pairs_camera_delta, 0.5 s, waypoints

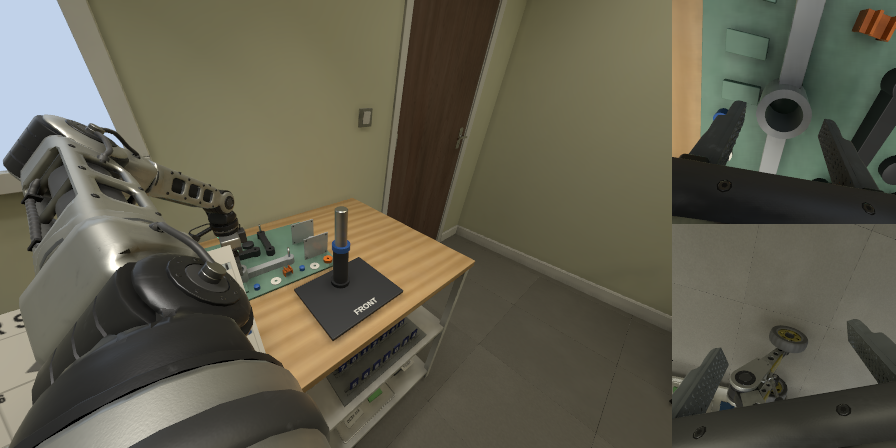R 336 667 -153, 0 87 50, -42 45 -79, 110. L -301 124 675, 0 87 49, -53 -42 74, 68. Base. Head 55 30. Camera 1292, 0 -87 -50

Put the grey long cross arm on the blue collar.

R: position x=+0 y=+0 z=+0 | L: position x=+0 y=+17 z=+10 rotation rx=+0.1 ry=+0.0 rz=+0.0 | base forward=+0 left=+0 turn_left=+0.0
